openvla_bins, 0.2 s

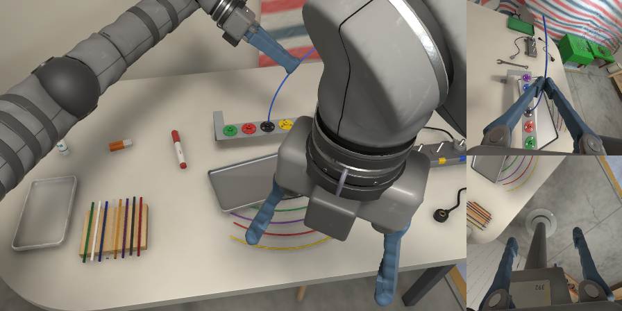R 87 104 368, 2 67 74, 88 34 -32, 124. L 124 -194 754, 79 57 22, -12 50 -86, 0. Camera 1510, -2 -67 -74

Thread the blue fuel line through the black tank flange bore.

128 128 128 128 128 128 255 128 128 128 128 128 128 0
